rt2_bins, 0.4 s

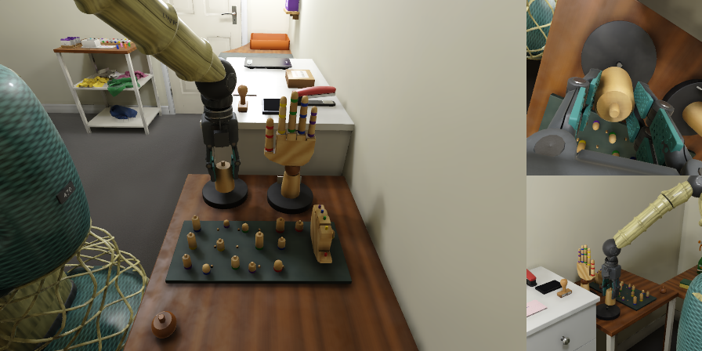R 585 56 104, 1 0 -100, 98 18 1, 43. Base. Camera 674 -525 506, 2 81 -58, 100 -1 2

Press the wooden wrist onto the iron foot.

0 127 134 127 128 128 128 179 128 128 128
